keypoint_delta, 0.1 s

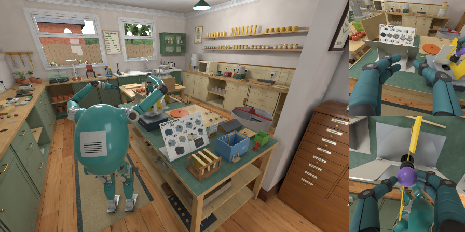R -254 493 1473, -1 100 0, 75 1 -66, 39, tips 0 -29 145, 12 28 147, -12 26 146. L -625 402 1579, 70 36 62, 67 0 -75, 25, tips 0 21 146, 12 -20 147, -12 -20 147. Base. Camera 792, 0 43 90, 100 1 0

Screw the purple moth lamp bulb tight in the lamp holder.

R500500500497500503504500497t500498500i500502500m500504500 L500500500497500503503500497t500500500i500500500m500499500
